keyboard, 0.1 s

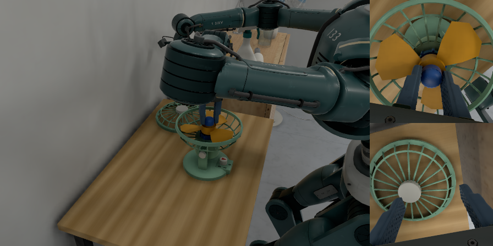R -3 516 1027, 0 100 0, 34 0 94, 74. L 71 470 724, 0 100 0, 99 0 17, 27. Base. Camera 633, 1 56 83, 100 -1 0

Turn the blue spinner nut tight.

L> q1 z20
